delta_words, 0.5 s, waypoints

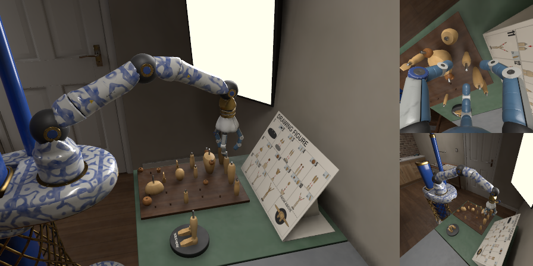R 96 691 1101, 0 100 0, 68 0 -74, 58, tips 0 -37 146, 32 19 147, -32 18 146. Base. Camera 828, -1 49 87, 100 2 0

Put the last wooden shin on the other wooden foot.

R down 43 near 1 tipaway 0 close 16t500508500i492495500m507496500 B500500500
